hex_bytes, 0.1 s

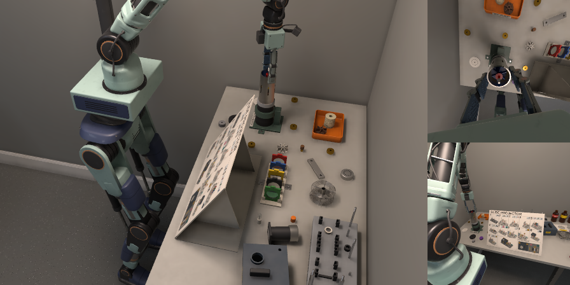R 194 881 1366, 1 100 0, 18 0 -98, 56. Base. Camera 1109, 0 66 75, 100 0 0

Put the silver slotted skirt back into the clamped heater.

8018057F280580B8027EB800800800
